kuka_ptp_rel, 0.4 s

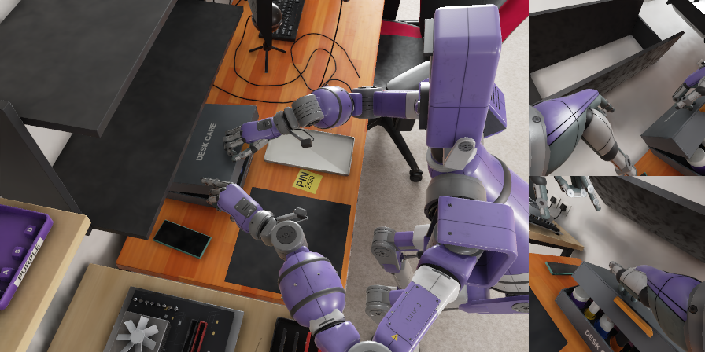R joints 79 33 -39 117 -154 68 -147, 608 -65 107, 38 16 -91, 84 34 42, 0, tips 64 96 80, 23 81 105, 5 84 110, -13 78 106. L joints 122 68 -88 125 9 -32 80, 606 146 208, 65 -30 -70, -64 30 -71, 72, tips 15 12 123, 15 -106 124, 7 -43 74, -10 -40 66. Torso joints 258. Base. Camera 363 683 1128, 14 -56 -82, -97 -23 -1

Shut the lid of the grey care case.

R: PTP_REL {A1 -2.32, A2 0.74, A3 -1.00, A4 0.74, A5 -1.53, A6 -0.84, A7 0.67}
R: SET_middle({middle_x 0.3, middle_y 0.2, middle_z 1.1})
L: GRIP(71.8)
